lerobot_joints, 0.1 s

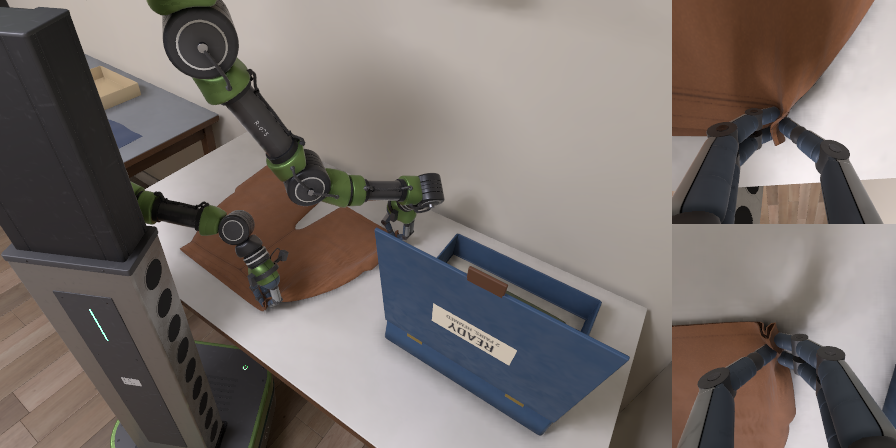R joints 66 22 57 34 -101 56, 331 -625 30, 2 -1 -100, -53 -85 0, 0, tips 0 -16 143, 12 -2 145, -12 -1 145. L joints -90 12 69 31 -47 131, 40 -303 26, -1 -7 -100, -56 -83 6, 0, tips 0 2 145, 12 -13 147, -12 -13 147. Torso joints 751. Base. Camera -652 -554 965, 73 9 -67, 14 -99 2
{"right_j1.pos": 65.7, "right_j2.pos": 21.8, "right_j3.pos": 57.2, "right_j4.pos": 33.8, "right_j5.pos": -100.7, "right_j6.pos": 55.6, "right_grip.pos": 0, "right_thumb_x.pos": 0.0, "right_thumb_y.pos": -15.8, "right_thumb_z.pos": 143.2, "right_index_x.pos": 11.5, "right_index_y.pos": -1.8, "right_index_z.pos": 144.6, "right_middle_x.pos": -11.5, "right_middle_y.pos": -1.1, "right_middle_z.pos": 145.0, "left_j1.pos": -89.8, "left_j2.pos": 11.9, "left_j3.pos": 69.4, "left_j4.pos": 30.6, "left_j5.pos": -46.8, "left_j6.pos": 130.7, "left_grip.pos": 0, "left_thumb_x.pos": 0.0, "left_thumb_y.pos": 1.9, "left_thumb_z.pos": 145.0, "left_index_x.pos": 11.5, "left_index_y.pos": -12.8, "left_index_z.pos": 147.0, "left_middle_x.pos": -11.5, "left_middle_y.pos": -12.9, "left_middle_z.pos": 146.6, "t1.pos": 750.6, "forward.pos": 0.0, "left.pos": 0.0, "turn_left.pos": 0.0}

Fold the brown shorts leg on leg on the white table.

{"right_j1.pos": 64.5, "right_j2.pos": 15.3, "right_j3.pos": 73.4, "right_j4.pos": 36.6, "right_j5.pos": -105.1, "right_j6.pos": 60.0, "right_grip.pos": 0, "right_thumb_x.pos": 0.0, "right_thumb_y.pos": 1.2, "right_thumb_z.pos": 135.8, "right_index_x.pos": 11.5, "right_index_y.pos": -14.6, "right_index_z.pos": 137.3, "right_middle_x.pos": -11.5, "right_middle_y.pos": -14.6, "right_middle_z.pos": 137.5, "left_j1.pos": -87.6, "left_j2.pos": 3.7, "left_j3.pos": 80.6, "left_j4.pos": 39.4, "left_j5.pos": -42.2, "left_j6.pos": 121.8, "left_grip.pos": 0, "left_thumb_x.pos": 0.0, "left_thumb_y.pos": -20.7, "left_thumb_z.pos": 130.6, "left_index_x.pos": 11.5, "left_index_y.pos": 7.1, "left_index_z.pos": 138.3, "left_middle_x.pos": -11.5, "left_middle_y.pos": 5.4, "left_middle_z.pos": 138.5, "t1.pos": 750.8, "forward.pos": 0.0, "left.pos": 0.0, "turn_left.pos": 0.0}
